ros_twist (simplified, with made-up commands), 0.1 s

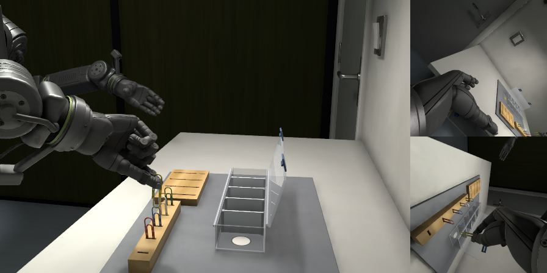R 536 -290 113, 78 -7 -63, 8 100 -1, 0, tips 12 34 105, 14 45 106, 5 37 58, -8 34 51, -18 33 47. L 399 285 129, 34 -94 -9, -85 -34 41, 81, tips 13 10 103, 18 -89 104, 3 -89 105, -11 -90 102, -24 -88 86. Base. Camera 641 -792 302, -7 97 -25, 100 7 -1

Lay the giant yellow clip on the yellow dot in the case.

right_twist: {linear: {x: 0.148, y: 0.236, z: -0.010}, angular: {x: 0.01, y: 0.55, z: -0.06}}
right_gripper: {position: 0.000}
right_thumb: {thumb_x: 0.000, thumb_y: 0.000, thumb_z: 0.000}
right_index: {index_x: 0.000, index_y: 0.000, index_z: 0.000}
right_middle: {middle_x: 0.000, middle_y: 0.000, middle_z: 0.000}
right_ring: {ring_x: 0.000, ring_y: 0.000, ring_z: 0.000}
right_little: {little_x: 0.000, little_y: 0.000, little_z: 0.000}
left_twist: {linear: {x: 0.004, y: 0.002, z: -0.002}, angular: {x: 0.00, y: 0.00, z: 0.00}}
left_gripper: {position: 0.081}
left_thumb: {thumb_x: 0.000, thumb_y: 0.000, thumb_z: 0.000}
left_index: {index_x: 0.000, index_y: 0.000, index_z: 0.000}
left_middle: {middle_x: 0.000, middle_y: 0.000, middle_z: 0.000}
left_ring: {ring_x: 0.000, ring_y: 0.000, ring_z: 0.000}
left_little: {little_x: 0.000, little_y: 0.000, little_z: 0.000}
cmd_vel: {linear: {x: 0.000, y: 0.000}, angular: {z: 0.00}}
